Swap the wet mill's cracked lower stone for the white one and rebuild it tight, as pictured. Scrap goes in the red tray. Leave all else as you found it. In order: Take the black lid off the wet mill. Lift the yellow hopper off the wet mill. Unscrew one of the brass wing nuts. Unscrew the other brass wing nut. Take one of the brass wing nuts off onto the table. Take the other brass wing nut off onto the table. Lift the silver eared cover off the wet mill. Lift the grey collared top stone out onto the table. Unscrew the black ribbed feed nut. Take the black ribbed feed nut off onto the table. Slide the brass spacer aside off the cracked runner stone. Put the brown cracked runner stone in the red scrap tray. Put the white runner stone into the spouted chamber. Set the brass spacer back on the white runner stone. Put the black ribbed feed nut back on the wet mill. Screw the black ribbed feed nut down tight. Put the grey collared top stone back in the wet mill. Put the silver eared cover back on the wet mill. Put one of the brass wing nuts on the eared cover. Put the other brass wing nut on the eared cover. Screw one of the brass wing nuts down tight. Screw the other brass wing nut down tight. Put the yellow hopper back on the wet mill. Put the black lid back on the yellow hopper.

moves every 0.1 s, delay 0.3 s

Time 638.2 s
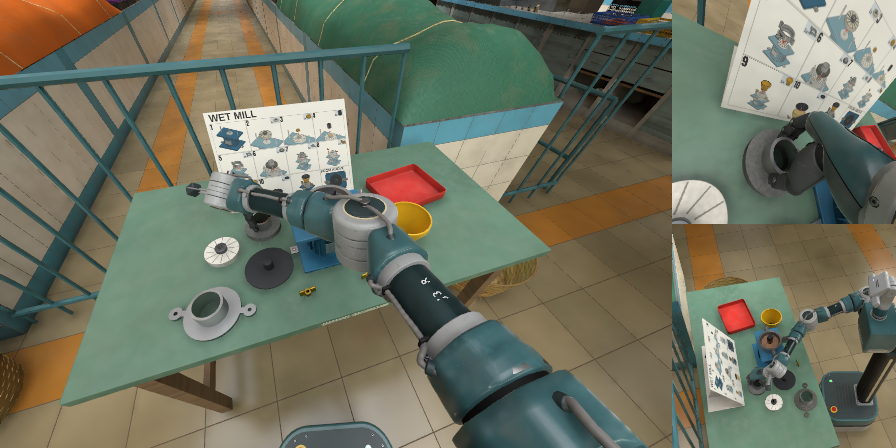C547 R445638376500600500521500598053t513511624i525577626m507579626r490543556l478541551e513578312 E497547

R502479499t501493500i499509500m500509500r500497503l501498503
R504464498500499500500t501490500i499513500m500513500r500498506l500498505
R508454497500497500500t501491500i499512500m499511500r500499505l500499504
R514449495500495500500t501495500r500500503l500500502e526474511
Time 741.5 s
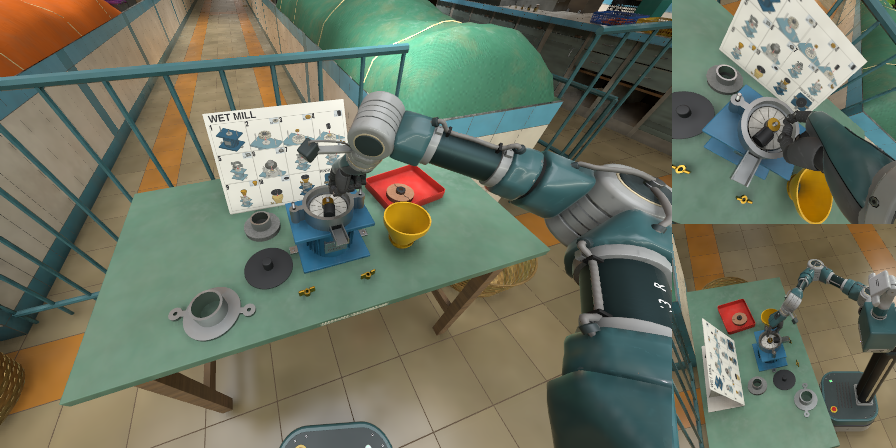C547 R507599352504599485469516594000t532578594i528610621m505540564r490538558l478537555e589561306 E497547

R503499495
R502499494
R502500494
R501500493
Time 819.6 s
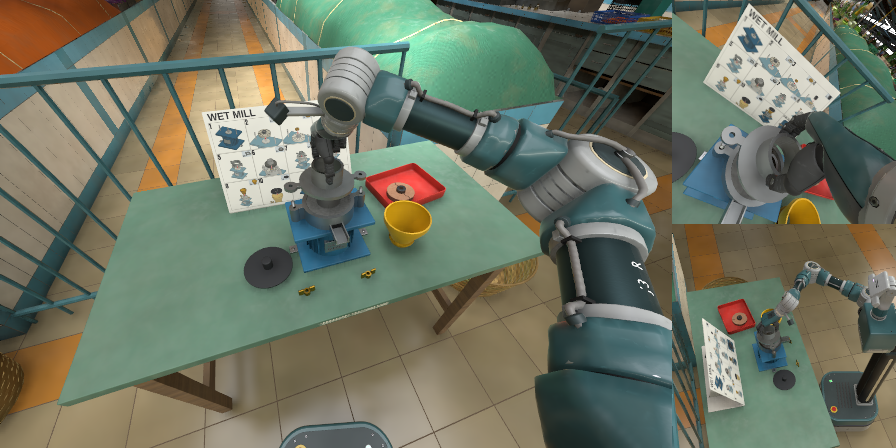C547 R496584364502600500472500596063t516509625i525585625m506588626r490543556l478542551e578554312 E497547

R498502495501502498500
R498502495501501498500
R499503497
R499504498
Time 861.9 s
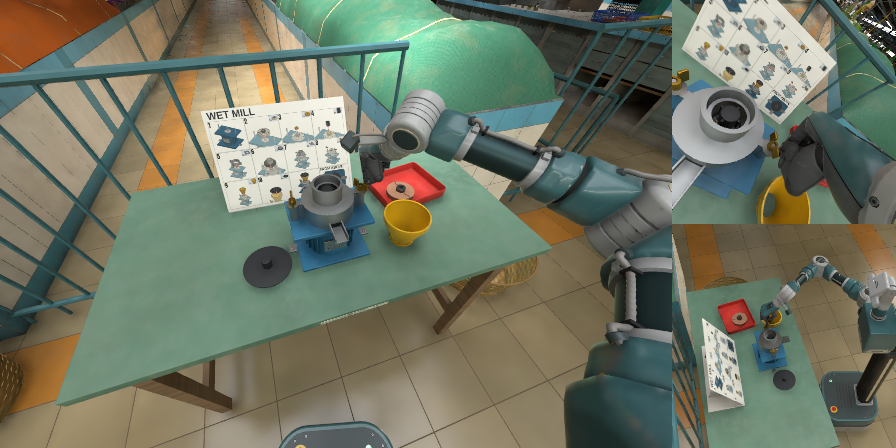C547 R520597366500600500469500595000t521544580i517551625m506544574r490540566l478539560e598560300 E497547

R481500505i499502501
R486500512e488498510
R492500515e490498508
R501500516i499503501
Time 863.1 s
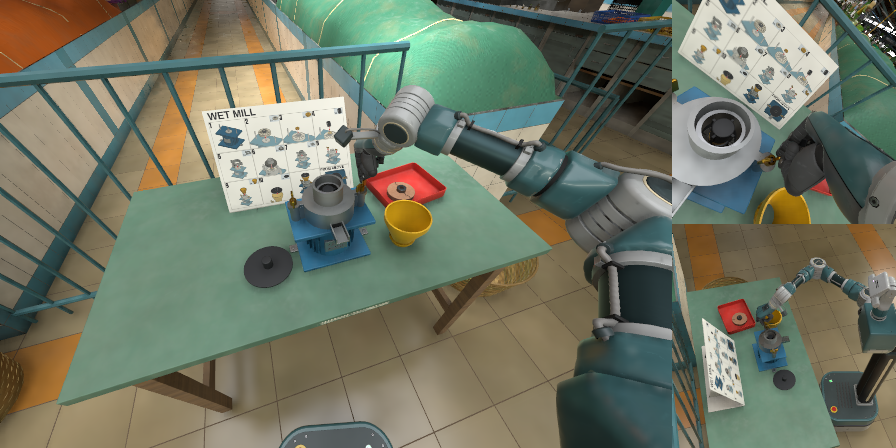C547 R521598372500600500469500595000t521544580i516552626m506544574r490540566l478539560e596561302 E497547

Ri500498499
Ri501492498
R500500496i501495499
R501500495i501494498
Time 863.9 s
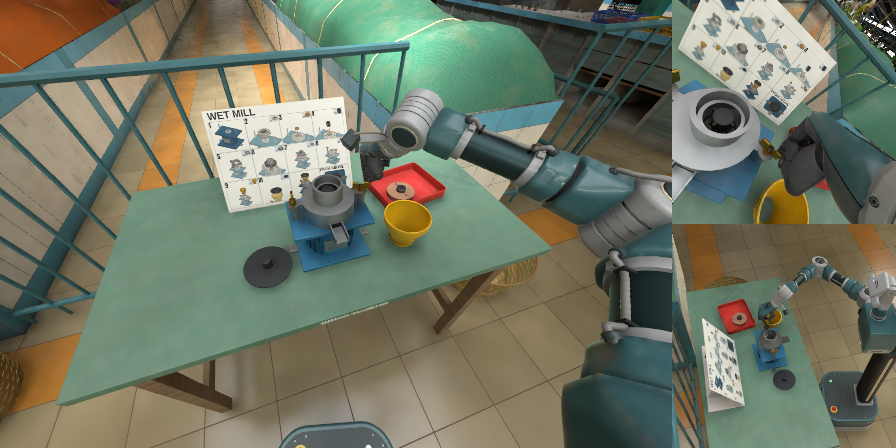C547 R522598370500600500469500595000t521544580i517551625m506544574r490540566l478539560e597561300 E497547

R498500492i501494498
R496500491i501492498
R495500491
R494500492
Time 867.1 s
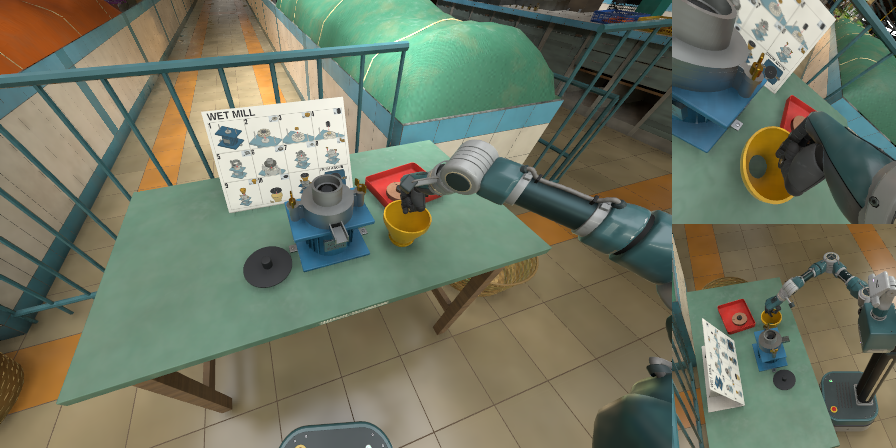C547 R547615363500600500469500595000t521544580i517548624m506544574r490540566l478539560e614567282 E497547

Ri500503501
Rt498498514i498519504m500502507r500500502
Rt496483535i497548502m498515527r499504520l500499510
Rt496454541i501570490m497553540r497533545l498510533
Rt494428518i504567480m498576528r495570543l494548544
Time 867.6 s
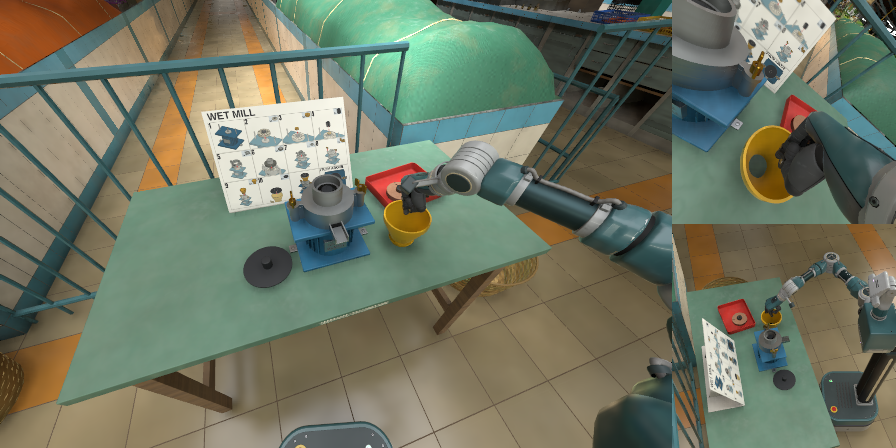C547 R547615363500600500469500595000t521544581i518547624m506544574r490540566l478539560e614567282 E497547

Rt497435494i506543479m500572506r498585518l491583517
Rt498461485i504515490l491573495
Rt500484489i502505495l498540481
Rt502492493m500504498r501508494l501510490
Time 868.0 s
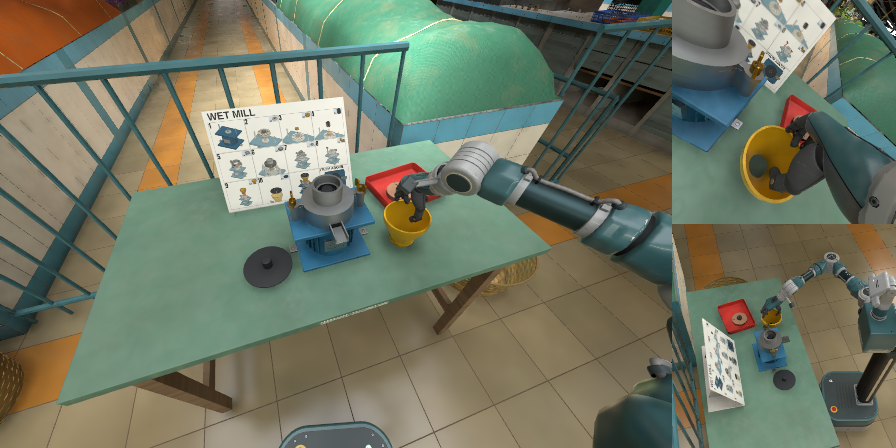C547 R547615363500600500469500595096t515490622i518620616m503603616r486586616l474563603e614567282 E497547

Rt501497496l501506493
R499502499t500502501i500499500m500500501r500499501l501502498
R499511500t500507505i500497502m500499501
R499519501t500502503m500497503
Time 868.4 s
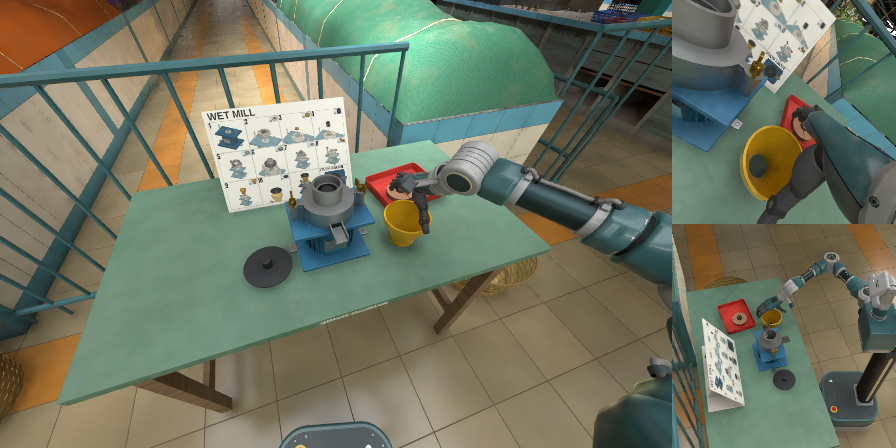C547 R547615363500600500469500595096t515464607i521629607m504630608r487630605l470621588e614567282 E497547

R499519501t500506504i500496502m500497501
R499514500t500498498i500502499m500499500
Rt500501501i500501500m500499501
R499502499t500507504i500498502m500498502
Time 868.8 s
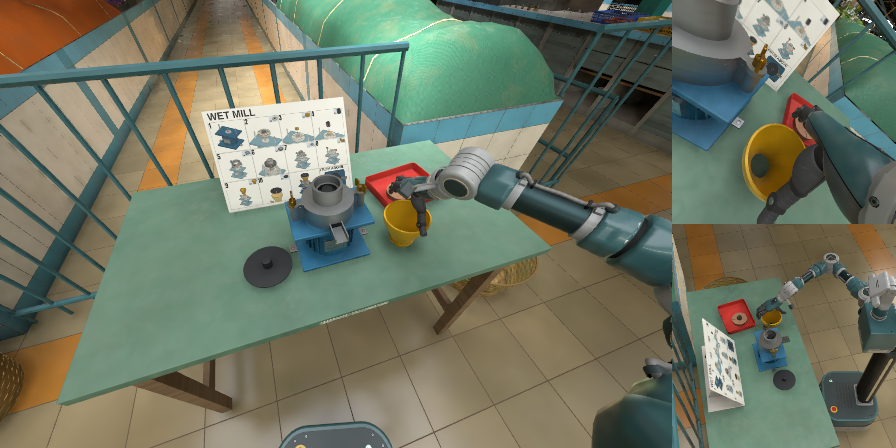C547 R548621364500600500469500595096t515468610i521627609m504629610r487628607l470623586e613569282 E497547

Rt500514508i500492504m500495502
Rt500497498i500500501m500501500
Rt500492495i500503499
Rt500488492m500503499
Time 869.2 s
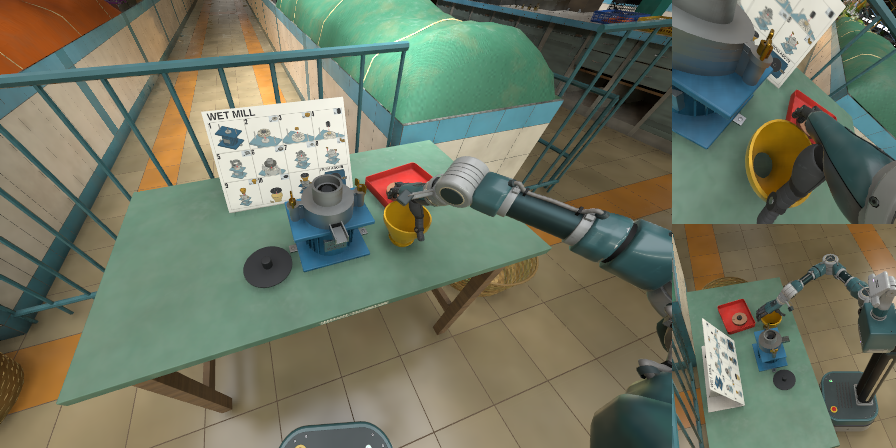C547 R547623364500600500469500595096t515474614i521624611m504625612r487628607l470623586e613570282 E497547

Rt500495497
R500499499t500499499
Rt500501501
hold
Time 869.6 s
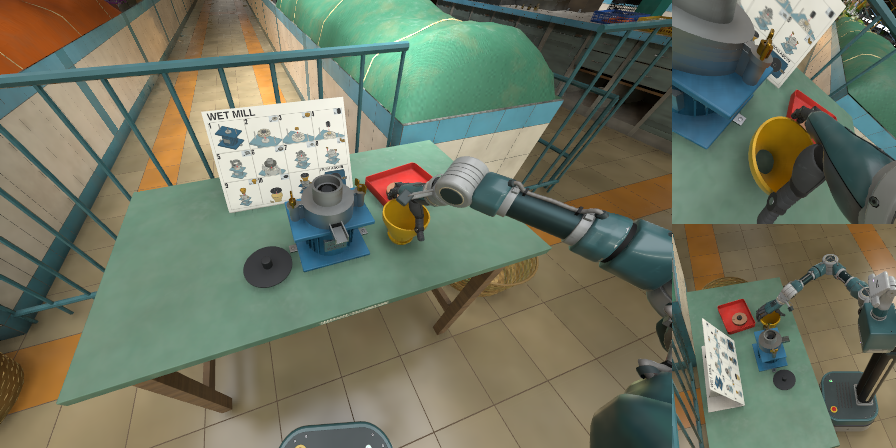C547 R547623364500600500469500595096t515465608i521627610m504627611r487628607l470623586e613570282 E497547

hold
Rt500504504i500495504m500496503r500496503l501497503
Rt500510508i500490508m500491508r500491508l502492508
Rt500512508i500487509m500488509r500488509l502490509
Rt500510506i500487509m500488509r500488509l501491508
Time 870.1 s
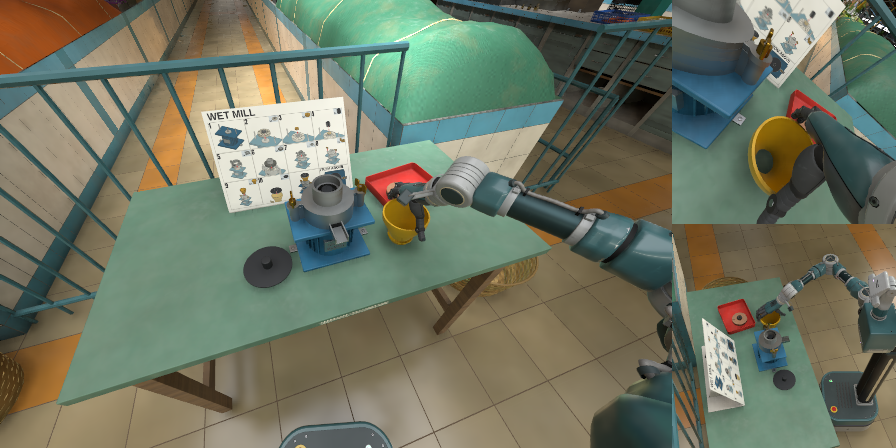C547 R548623364500600500469500595096t515467610i521626611m504627611r487627607l470622587e613570282 E497547

Rt500504503i500498501m500491505r500491505l500494505
Rt500501500i500496501m500500498r500496502
Rt500506502i499493502m500500497
Rt500512504i499491503m500499498
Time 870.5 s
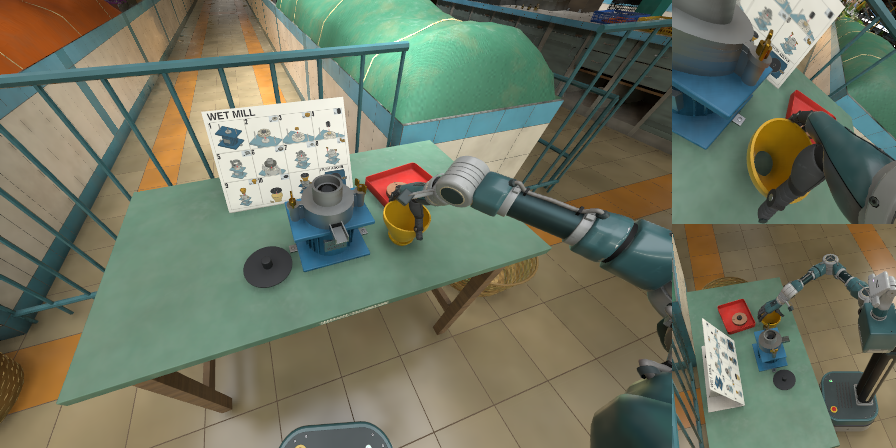C547 R548623364500600501469499595096t515475617i521617619m504615621r487613618l472611597e613570282 E497547

Rm500497501
Rt500515505i500487505m500492504r500495503l500495504
Rm500491504
Ri500486506r500497501
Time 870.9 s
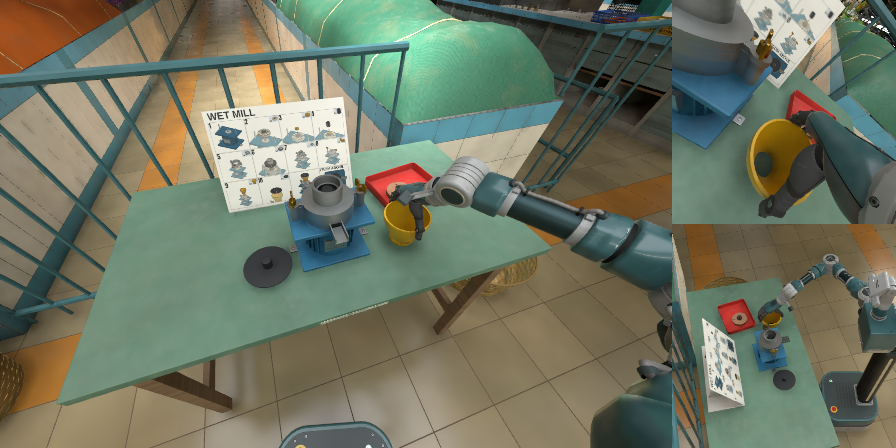C547 R548623364500600501469499595096t515480618i521614619m504615619r487613618l472610598e613570282 E497547

Rt500515505r500497501
Ri499487505l500499501
R499500498t499515504m500493502
R499499499
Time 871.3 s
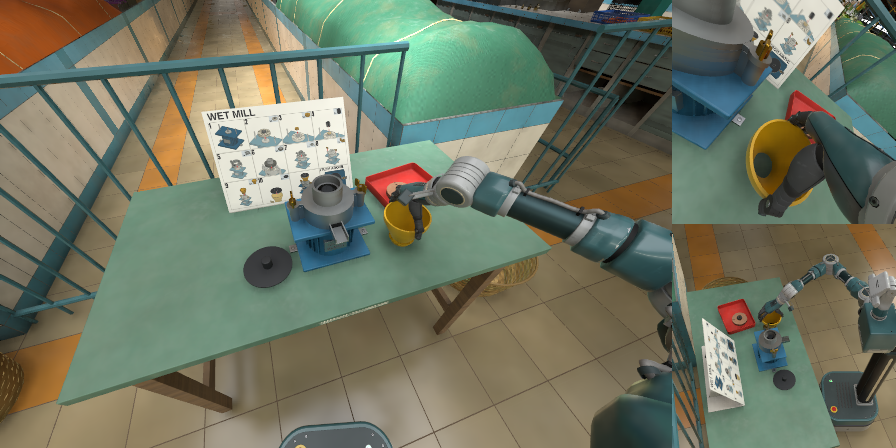C547 R548623364500600501469499595096t516480619i521614620m504614621r487611620l472605602e613570282 E497547

R499498499
R499495499t497513503m501492502r501496501
R499486499
R499474499
R498460499t496512503
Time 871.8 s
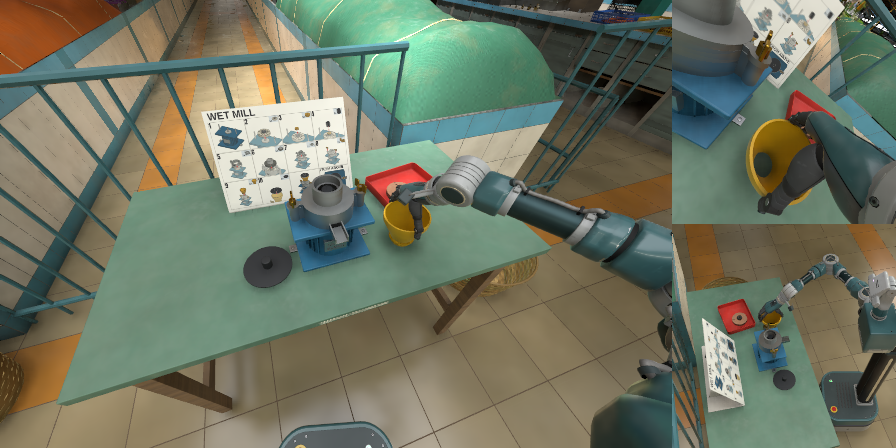C547 R548622364500600500469500595096t517481619i521615620m504614621r487611619l472604602e613569282 E497547

R497451499
R494446500e497480507
R490446500499500500500
R486446500499500501500
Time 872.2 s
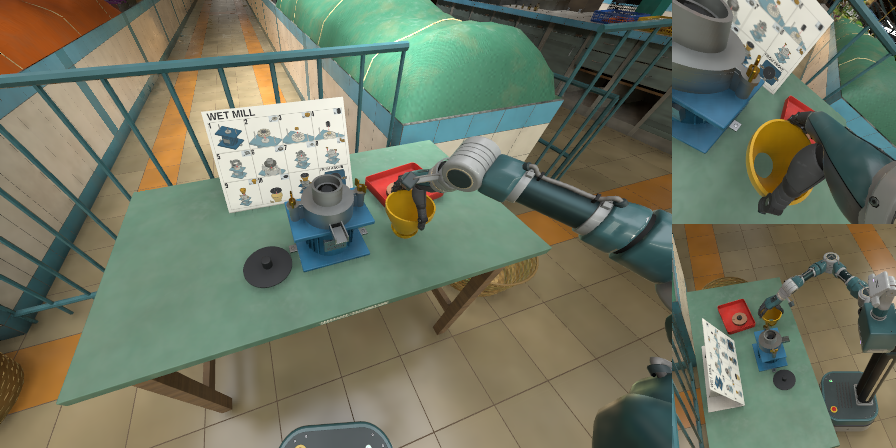C547 R547608364500600500469499595096t516481619i521615620m504615621r487611619l472604602e613566282 E497547

R481448499499500502500
R476451499t496512503r501495502
R470455499499500502500
R462461499499500503500
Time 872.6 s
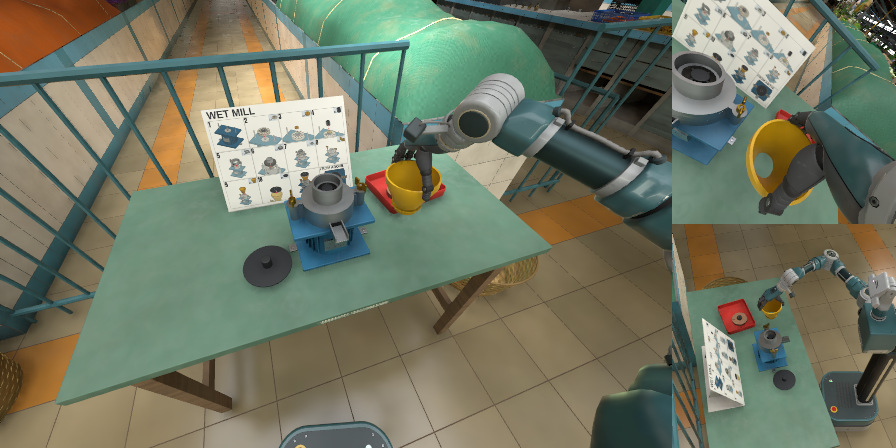C547 R541583364498600499469500595096t515481619i521615620m504615621r487612619l472604602e610557287 E497547

R456468499499500503500i499486505r501493502
R451476498499500503500e473486524
R449485498499500503500e473488522
R450493498500500504500e473491520
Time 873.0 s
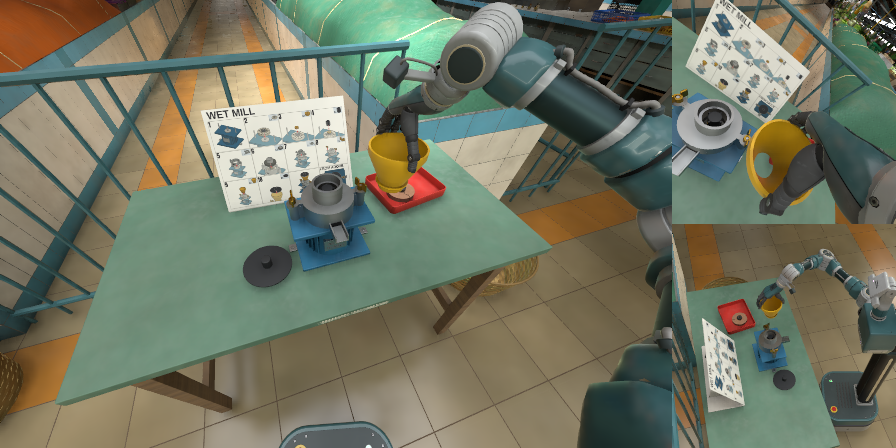C547 R525569364494600498469500595096t514481619i522615620m504615621r487611620l472604602e601551296 E497547

R454499499500500504500
R462502499499500503500
R470503499
R479504498500500501500t498511503i498487505r501493502
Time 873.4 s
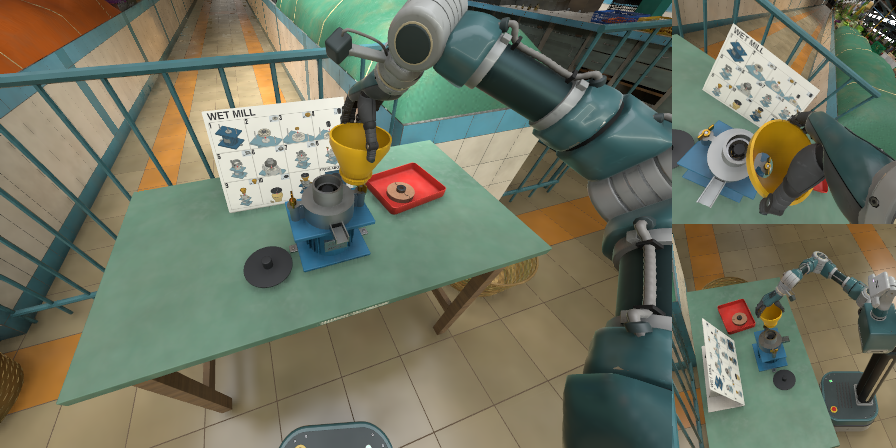C547 R508567363490599497469500595096t514481619i522615620m504614621r487611620l472604602e590547305 E497547

R487503498
R494501498
hold
hold
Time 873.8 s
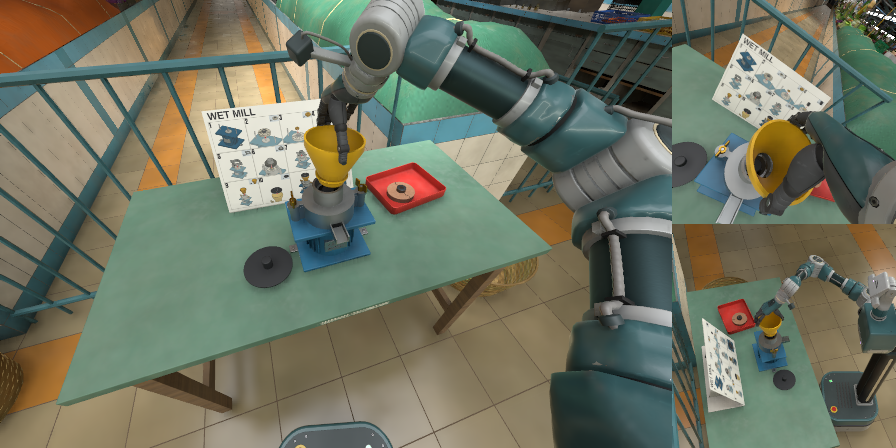C547 R499569363488599496469500595096t515481619i521615620m504614621r487611620l472604602e584547308 E497547

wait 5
R499499499500500501500
R499499497501501503500i498487504m502492502r501492503
R498500495502501504500
R498502496
R499503498t497511502m501492502r501490503
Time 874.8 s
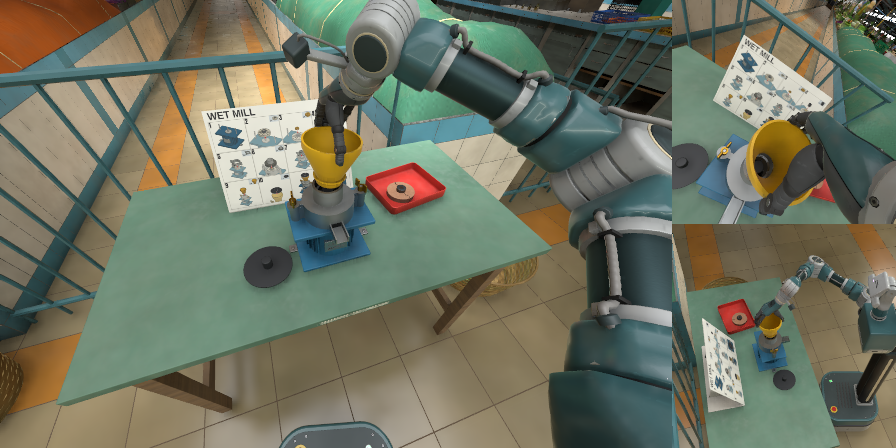C547 R498568363487599496469500595096t515481619i521615620m504614621r487611620l472604602e584548308 E497547

R501503500
R503502500
R502502499500500499500
R498503498501500497500
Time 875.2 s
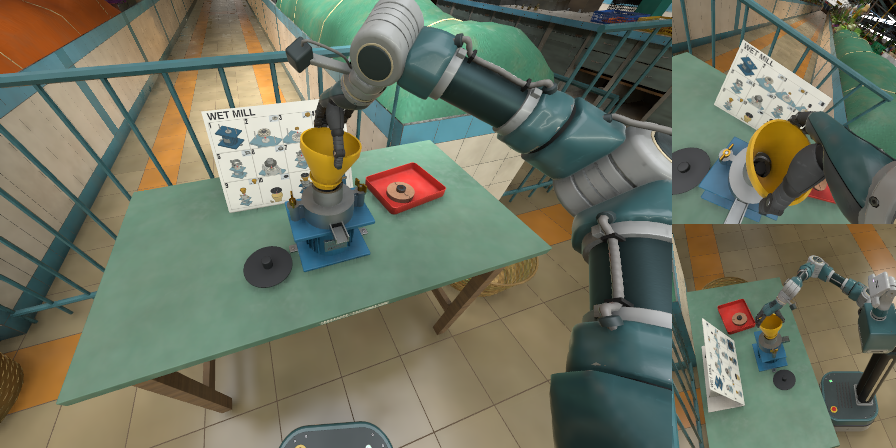C547 R498570362484599498469497595096t515481619i521614620m504614621r487611620l472604602e585549308 E497547

R494504498501500496500
R493503497502500495500
R494503497501500495500
R493503497501500495500
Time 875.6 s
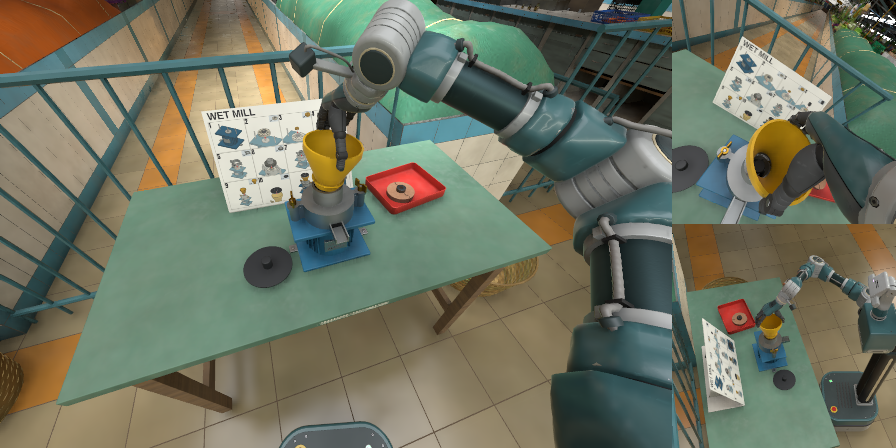C547 R499571362486599498469497595096t515481619i521614620m504614621r487611620l472604602e585549308 E497547

R493505497501500495500
R500500499500500500500
R501500500
hold
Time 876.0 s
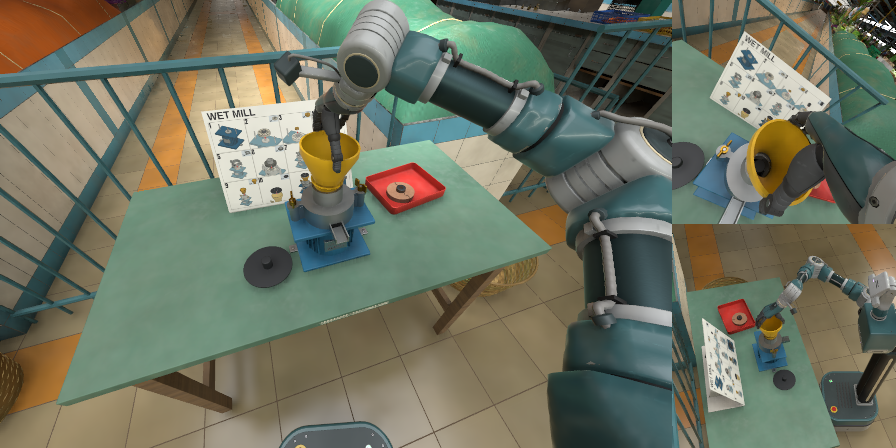C547 R497571362492600501469497595096t515481619i521614620m504614621r487611620l472604602e581547310 E497547

Rt497509503i499489504r501490503
hold
hold
hold
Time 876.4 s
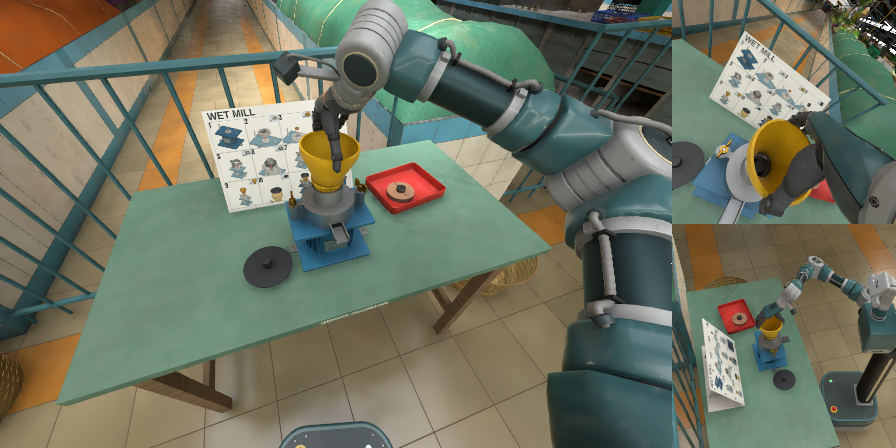C547 R497571362492600500469497595096t515480619i521614620m504614621r487610621l472604602e582548309 E497547

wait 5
R499498498
R499496498
R499494499
R500493499500500501500
R501495499500500502500
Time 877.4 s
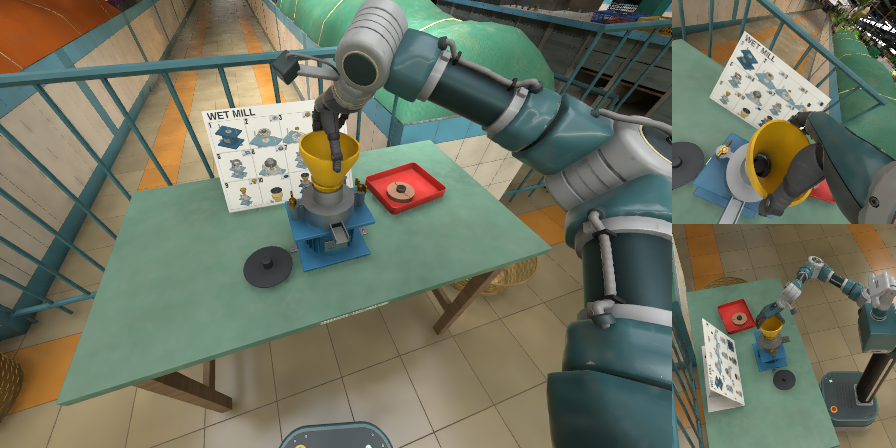C547 R497571362492600500469497595096t515479619i521614620m504614621r487610621l472604602e582548309 E497547

R502497499500500502500
R502498499499500502500
R501500499
R499502499500500501500
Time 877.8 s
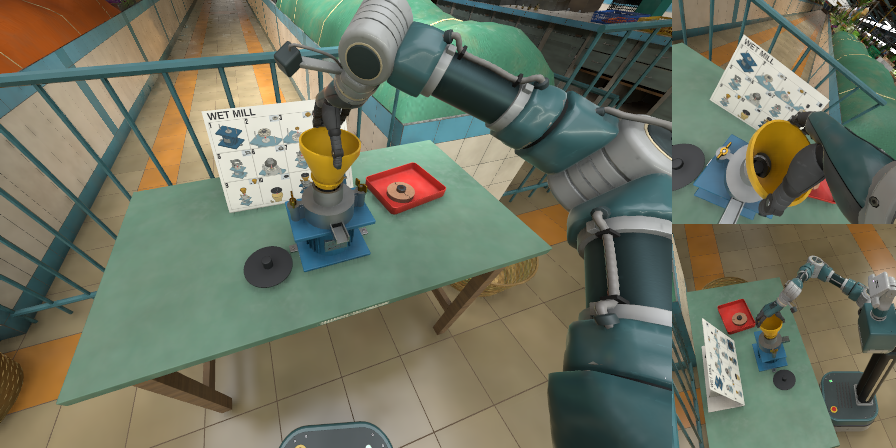C547 R498569362489599500469497595096t515479619i521614620m504614621r487610621l472604602e583548309 E497547

R500503500
R502502500t496511503i500490504m500493502
R502502500500500499500
R499503499501500498500
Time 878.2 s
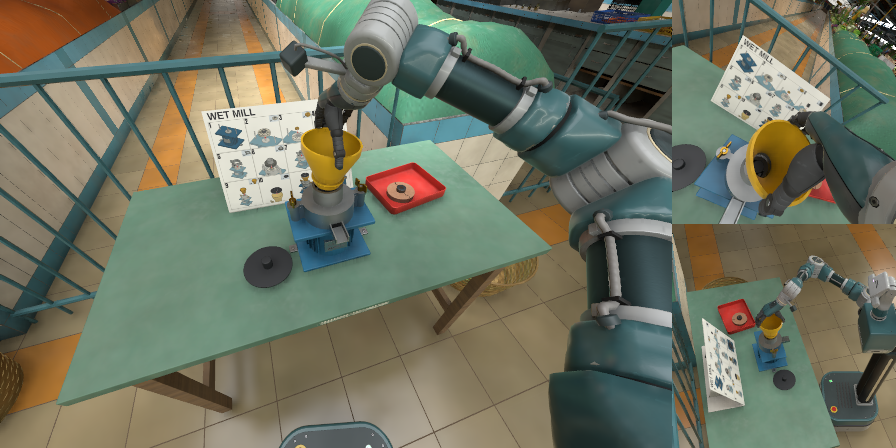C547 R498570362488599499469497595096t515479619i521614620m504614621r487610621l472604602e584549308 E497547

R496503498501500496500
R495503497501500495500
R494502497502500495500
R494503497502500495500
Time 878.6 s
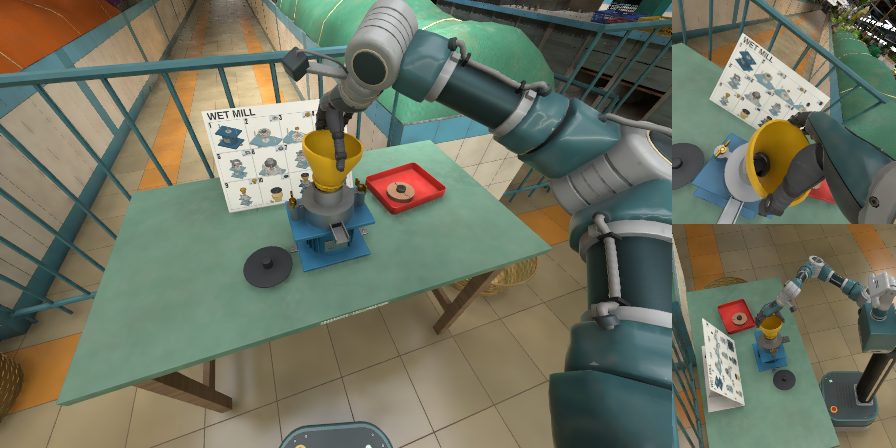C547 R498571362491600500469497595096t515479619i521614620m504614622r487610621l472604602e584549309 E497547

R494503497502500495500
R494503497501500495500
R495504497501500497500
R497504498501500498500
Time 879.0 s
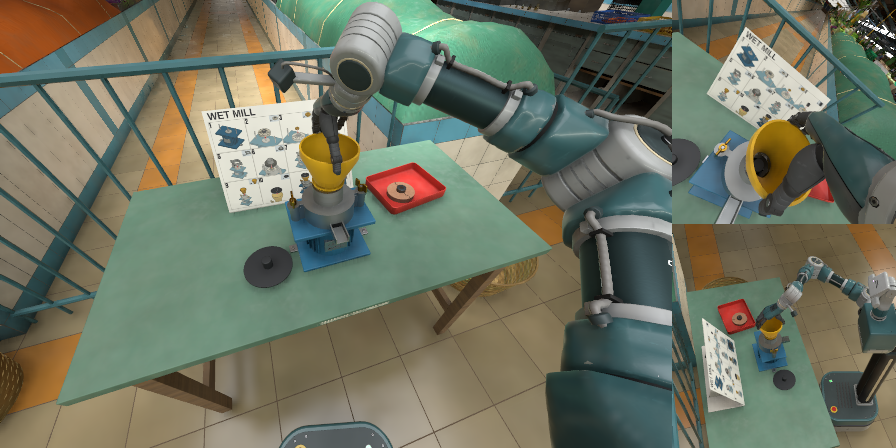C547 R497572362497600502469497595096t515479619i521614620m504614622r487610621l472604602e581547310 E497547

R498503498
hold
hold
R499500499
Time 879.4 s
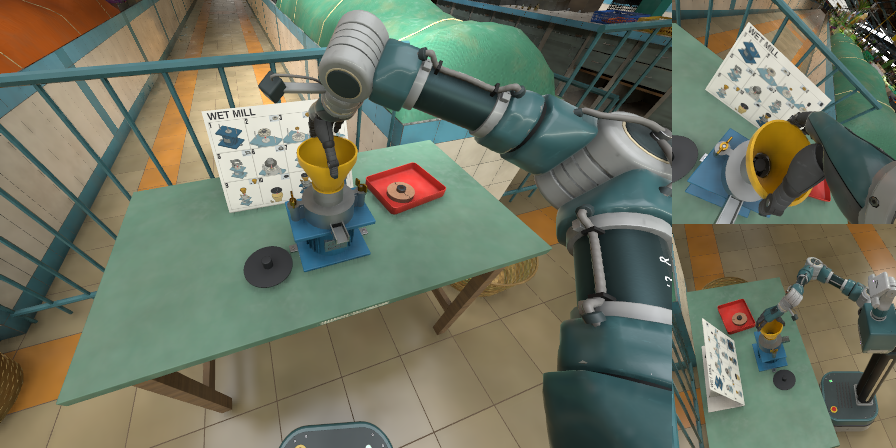C547 R496574362500600504469497595096t515479619i521614620m504614622r487610621l472604602e580547311 E497547

Rt497510503i499492503m501494501r501492502
Rt497503501i500497501m500498500r500497501
R499499499t500499500i500501500m500501500r500501500
R499498499t500499499i500501499m500501499r500501499l500501499
R499497499t500499499i500501499m500502499r500502499l500502498
Rt499498498i500502498m500502498r500502498l500504498
R499496498t500496497i500505496m500505496r500505497l500507495
R499493498t500491494i500509493m500509493r501511491l500511492
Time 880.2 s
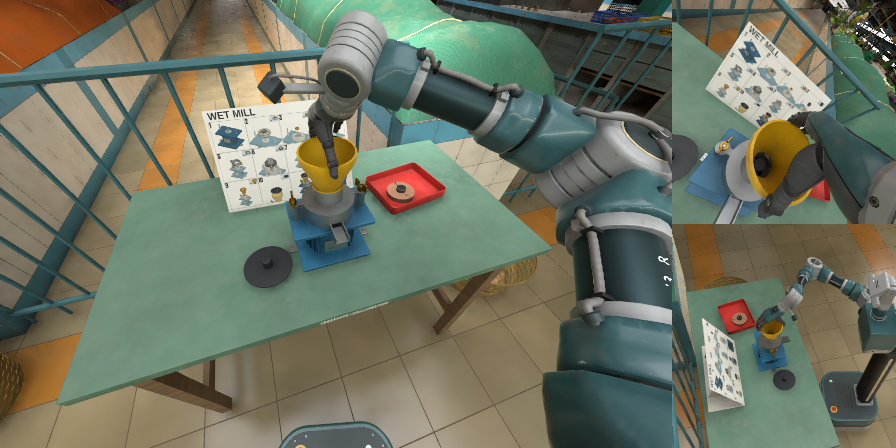C547 R496574362500600503469497595096t515477618i521616619m504615621r487612620l472604602e579547311 E497547

R499488499t498491493i500509492m500510492l499513488
R499485499t500494495i500506495l499510490
R499484499r500506495l499505495
R499487499l499504496
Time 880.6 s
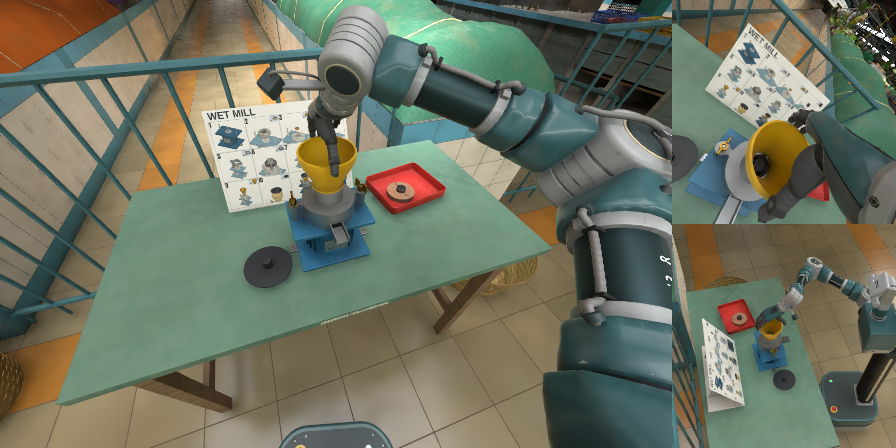C547 R496571361500600503469497595096t515469612i521624612m504624614r487621612l471617593e579546311 E497547

R499491499
hold
R499498499
hold
